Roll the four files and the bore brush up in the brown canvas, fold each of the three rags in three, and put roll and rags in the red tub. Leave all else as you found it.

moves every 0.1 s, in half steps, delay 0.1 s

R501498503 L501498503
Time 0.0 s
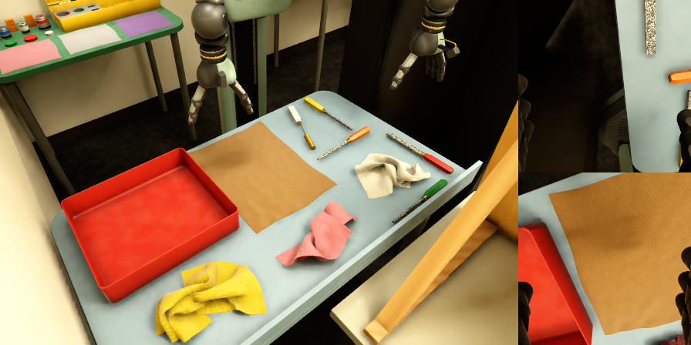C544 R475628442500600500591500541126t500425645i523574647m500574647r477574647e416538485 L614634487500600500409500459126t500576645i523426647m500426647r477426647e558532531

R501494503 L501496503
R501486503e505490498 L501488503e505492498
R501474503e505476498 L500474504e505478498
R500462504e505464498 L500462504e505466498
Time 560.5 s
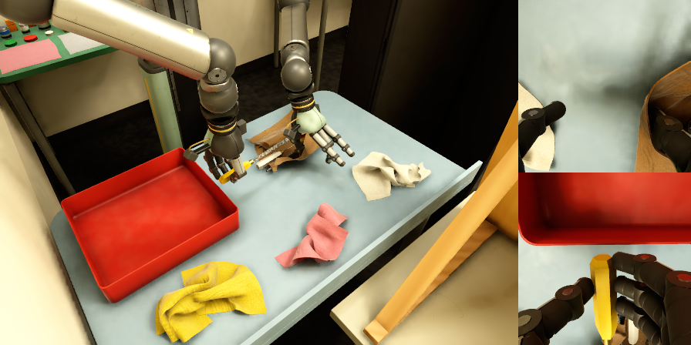C544 R481646403501600507433495575014t500483645i523515647m500515647r477514647e422533380 L538663436525594478429534562069t500544645i523398630m500457647r477398629e526596538

L506498502
hold
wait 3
L502498501
hold
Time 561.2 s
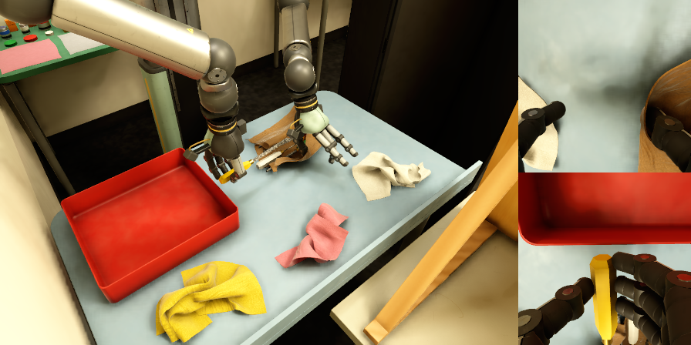C544 R481646403501600507433495575014t500483645i523515647m500515647r477514647e422533380 L539663436526594478429534562069t500544645i523398630m500457647r477398629e526596538

hold
hold
L504498505
L511500509
L519502515
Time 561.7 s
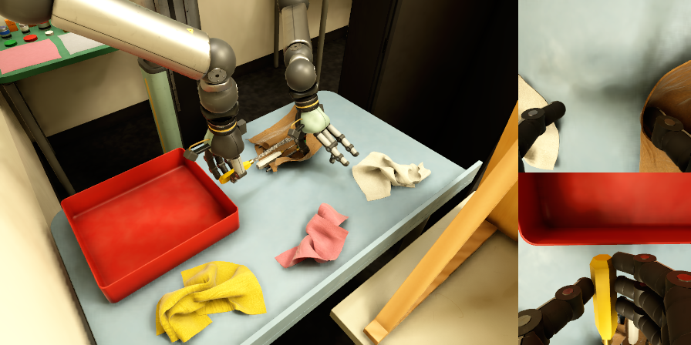C544 R481646403501600507433495575014t500483645i523515647m500515647r477514647e422533380 L540663436526594478429534562069t500544645i523398630m500457647r477398629e526596539

L524502518
L526502519
L527502518
L528502519
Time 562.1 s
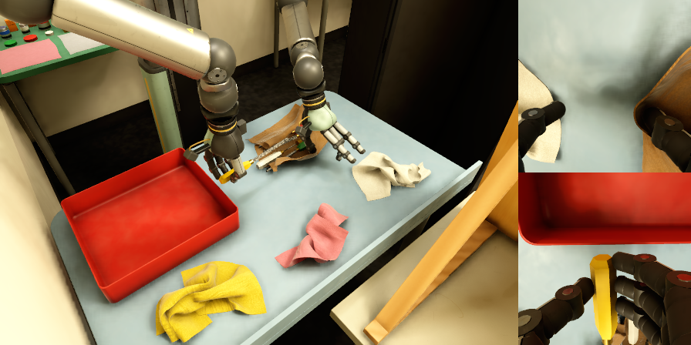C544 R481646403501600507433495575014t500483645i523515647m500515647r477514647e422533380 L546664440526594478429534562069t500544645i523398630m500457647r477398629e525596542

L526502519
L526500519
L526500519e503498509
L527500518
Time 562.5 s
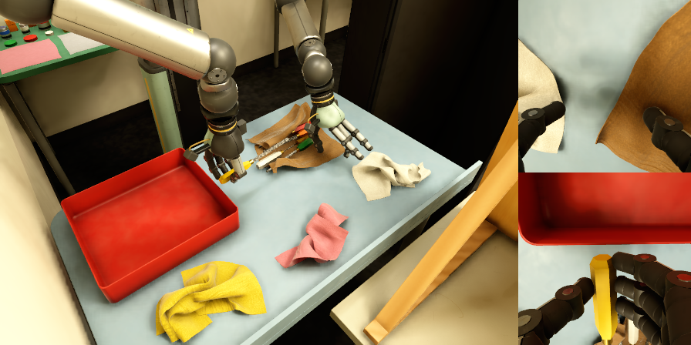C544 R481646403501600507433495575014t500483645i523515647m500515647r477514647e422533380 L551664444525594478429534562069t500544645i523398630m500457647r477398629e524596545

L526500515
L527500510
L528500504
L527500499
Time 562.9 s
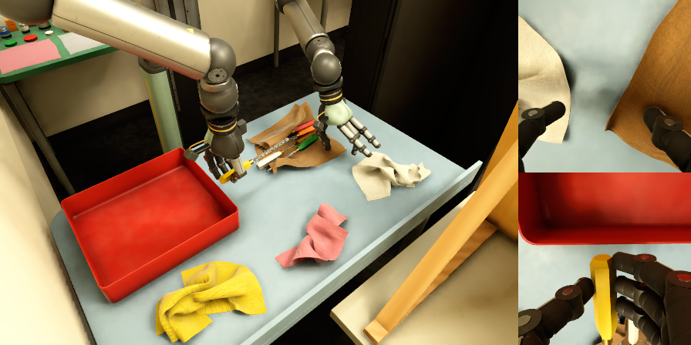C544 R481646403501600507433495575014t500483645i523515647m500515647r477514647e422533380 L557665446526594478429534562069t500544645i523398630m500457647r477398629e524595546

L522500495
L511500498
hold
hold
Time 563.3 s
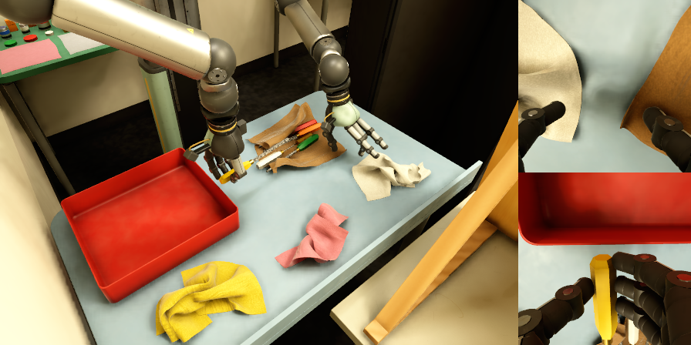C544 R482646403501600507433495575014t500483645i523515647m500515647r477514647e422533380 L561665445525594478429534562069t500544645i523398630m500457647r477398629e524596544

R508498496498500499500 L498492503t500499500i500499499m500501500
R520498487 L498488503t500497500m500505500r500501501
R533500479496502499500 L496482502t500499500m500501500r500500499
R543502471493504500500 L495478504t500496500m500504500r500500499
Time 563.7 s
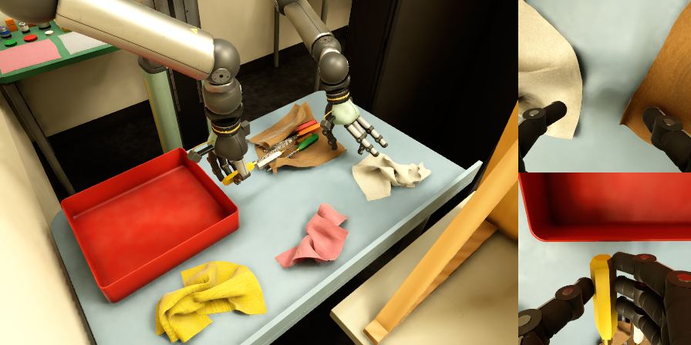C544 R485646401502600506434496575014t500483645i523515647m500515647r477514647e423533381 L561663446526594478429534562066t500543645i523399631m500459647r477398629e524596545

R547504469493504500500 L492476504i500499499m500506499r500500501
R547506469493504500500 L488478507t500499500i500498498m500501500r500499500
R543512471493504500500 L476480511502502504500t500498500i500498498m500504500
R542520473494504498500 L462480513506504509500i500497497m500499500
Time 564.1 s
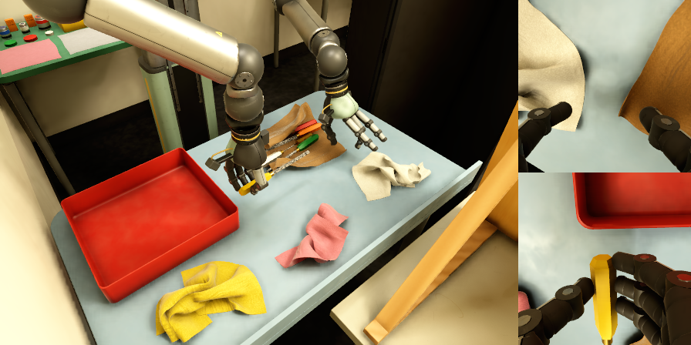C544 R494647395501600502436499577014t500483645i523515647m500515647r477514647e432534383 L560659446526594478429534562060t500541645i523400631m500463646r477397629e522596546

R539532473494504498500 L444482516510506514500t500499500
R537540474494504501500 L432484520513508516500
R532542478494502501500 L430486519513508516500
R524540485496502499500 L439490520514506514500
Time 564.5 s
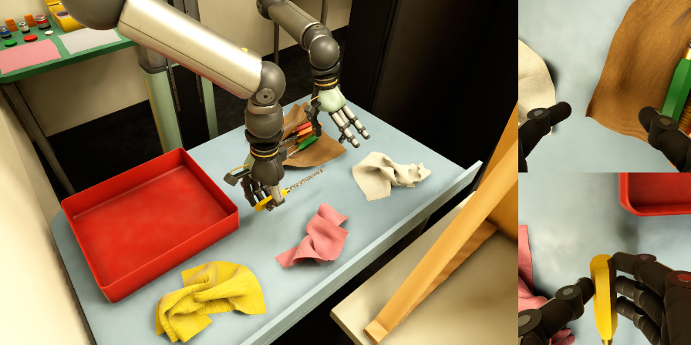C544 R504655388501600497438502579014t500483645i523515647m500515647r477514647e442539388 L547655450514598484430521568060t500540645i523400631m500462646r477397629e510598544

R517538489 L449494519514502514500
R507536493498502499500 L458498516514500512500
R504532498 L463498512513500509500
R503530499500502500500 L469498511512498508500
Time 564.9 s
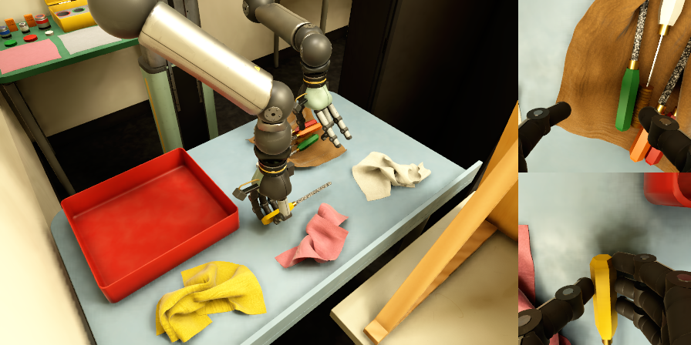C544 R507664385501600496439503579014t500483645i523515647m500515647r477514647e448545394 L536654454504600494429507570060t500540645i523400631m500462646r477397629e499599540

R501522498 L477498509510498507500
R502516501 L483500508507498504500
R500506500
hold
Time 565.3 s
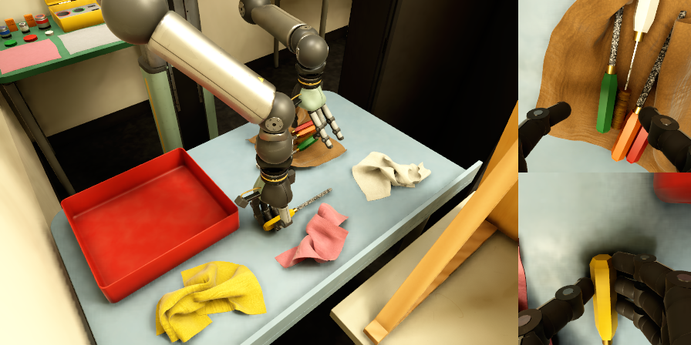C544 R508669385501600496440503580014t500483645i523515647m500515647r477514646e451549398 L532654455501600500428501570060t500540645i523400631m500462646r477397629e496599538

hold
Rt500516493i500490496m500491496r500493497
Rt500506498i500497499m500497499r500497499
R498500503t500499500i500501500m500501500r500501500
hold
Rt500499500i500501500m500501500r500501500
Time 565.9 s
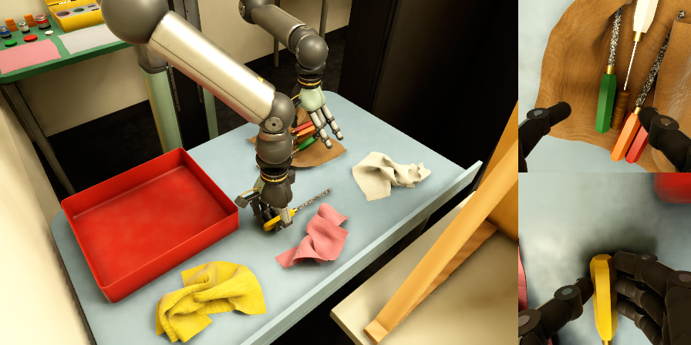C544 R508669385501600496440504580017t500481645i523516647m500516647r477516647e451549398 L532654456500600500428500570060t500540645i523400631m500462646r477397629e496599538

R499500502r500501500
Rt500497500i500503500m500503500r500503500
Rt500493500i500508500m500507500r500507500
Rt500492500
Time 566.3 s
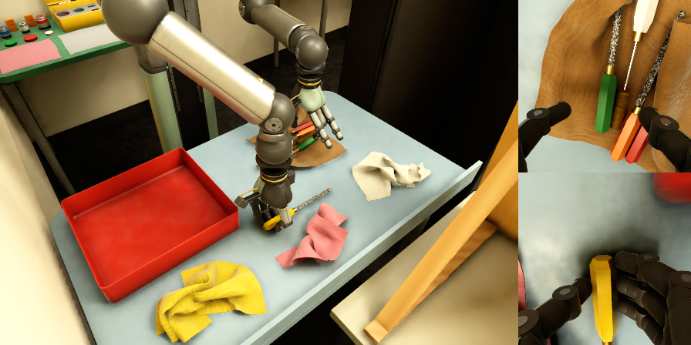C544 R508669385501600496440503580021t500480645i523518647m500518647r477518647e451549398 L532654456500600500428500570060t500540645i523400631m500462646r477397629e496599538

Rt500496500i500504500r500505500
hold
hold
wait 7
R497482501t500498500i500502500m500502500r500502500
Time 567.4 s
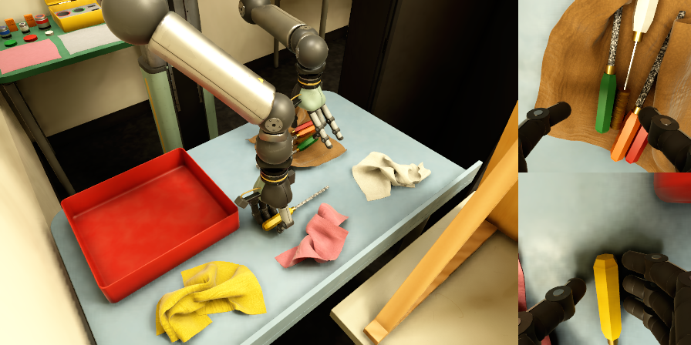C544 R508669385501600496440503580032t500474645i523524647m500524647r477524647e451549398 L532654456500600500428500570060t500540645i523400631m500462646r477397629e496599538

R496466502t500499500i500501500m500501500r500501500
R497454505t500496500i500504500m500504500r500504500e488466478
R496452509501502498500t500499500i500501500m500501500r500501500e489464476
R493458517502502497500t500496500i500504500m500504500r500504500e479474477 L501498503
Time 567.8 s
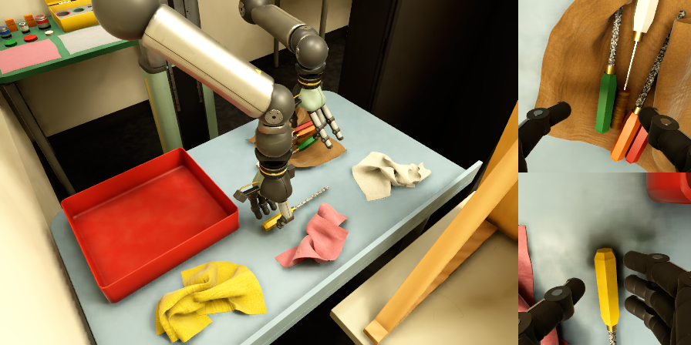C544 R508663385501600496440504580035t500473645i523526647m500526647r477526647e449545394 L532654456500600500428500570060t500540645i523400631m500462646r477397629e496599538

R493468532505500496500t500499500i500501500m500501500r500501500 L503498502
R491474549509500494500t500496500i500504500m500504500r500504500 L507498500
R491478564513500492500t500499500i500501500m500501500r500501500 L510498499
R491482571515500488500t500496500i500504500m500504500r500504500 L511498502
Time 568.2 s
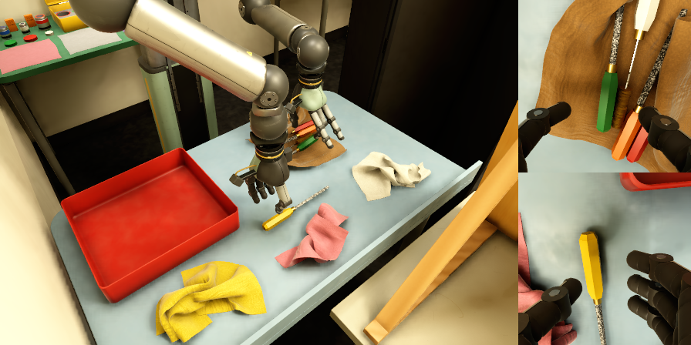C544 R506656392504600500440503580040t500470645i523528647m500528647r477528647e443540389 L533654456500600500428500570060t500540645i523400631m500462646r477397629e496599537

R488488576513500487500t500499500i500501500m500501500r500501500 L511500502
R485496584512500486500t500496500i500504500m500504500r500504500 L509502501500502500500
R483504587510500488500t500499500i500501500m500500499r500501500 L507504500500504500500
R485504577509500489500t500496500i500504500m500504500r500504500 L507504500500504500500
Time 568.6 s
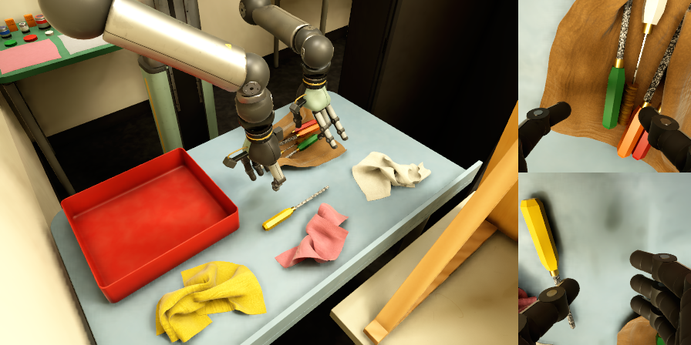C544 R504653408513599509440501580045t500468645i523531647m500531647r477531647e434542386 L535655455500600500429500570060t500540645i523400631m500462646r477397629e497599536

R487504563508500491500t500493500i500506500m500506500r500506500 L507504500500504500500
R493502536m500506500
hold
hold
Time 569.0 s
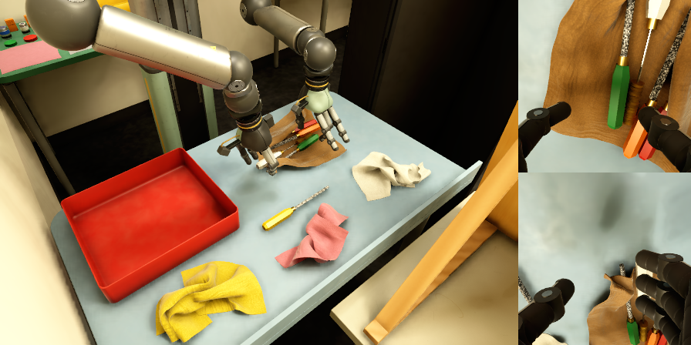C544 R502655422519597514441500580056t500463645i523536647m500536647r477536647e429546386 L536656455500600500431500572060t500540645i523400631m500462646r477397629e497599535

hold
Rr500501500
Rt500494501i500510501m500505501r500510501
Rt500483503i500526500m500517502r500528500
Rt500474502i500552490m500528501r500552490
